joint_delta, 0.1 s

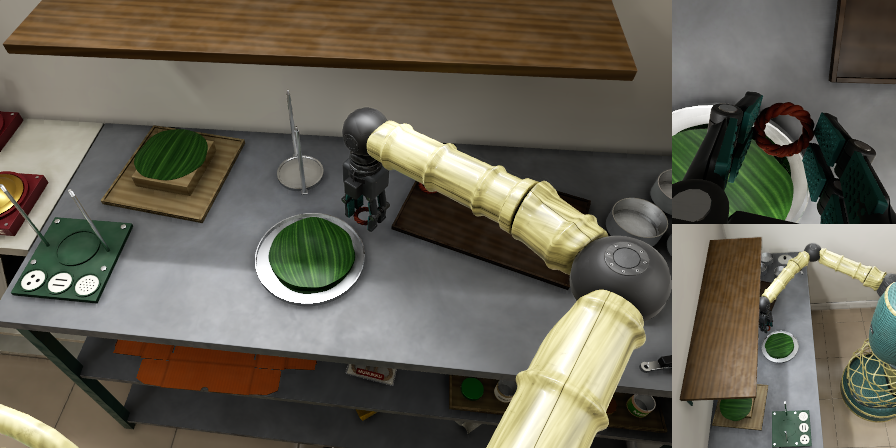R joints 101 34 76 88 -81 -82 86, 837 -132 76, 1 0 -100, -56 -83 -1, 49. Torso joints 521. Base. Camera 106 -189 958, 61 10 -78, 12 -99 -4

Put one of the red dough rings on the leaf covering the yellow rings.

R498461505502504504540499 B500500500
